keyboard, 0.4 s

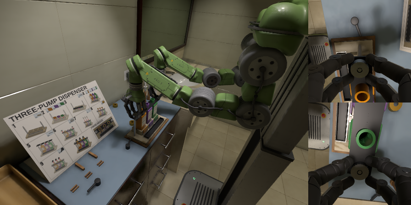R 55 471 846, 0 100 -1, -95 0 33, 16, tips 18 -16 146, 18 16 146, -18 16 146, -18 -17 146. L -58 472 638, 0 100 0, -83 0 56, 17, tips 18 16 147, 18 -17 147, -18 -16 147, -18 17 147. Base. Camera 650, 4 52 85, 100 -8 0

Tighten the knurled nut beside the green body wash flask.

R> q48 L> q49 x1 ring 0 -1 0
